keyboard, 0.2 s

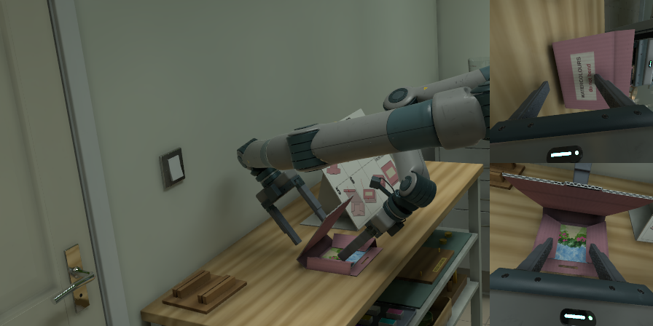R 198 762 1733, -62 69 38, 53 1 85, 85. L 99 722 1793, 52 79 -32, 68 -61 -42, 105. Base. Camera 794, -3 28 96, 99 11 0

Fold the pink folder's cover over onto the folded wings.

R> z3 L> d18 r2 s10 k1 l2
